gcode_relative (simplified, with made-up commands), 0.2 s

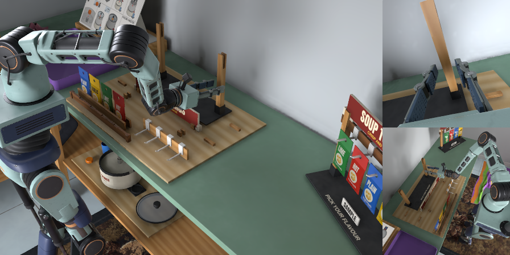R 635 -187 145, 98 2 -18, 2 -100 0, 44. Base. Camera -392 -1250 1050, 53 61 -59, 76 -65 0

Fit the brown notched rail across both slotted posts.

G91 G1 X-47.3 Y9.5 Z11.6 A-2.7 B5.1 C1.2 S22.3
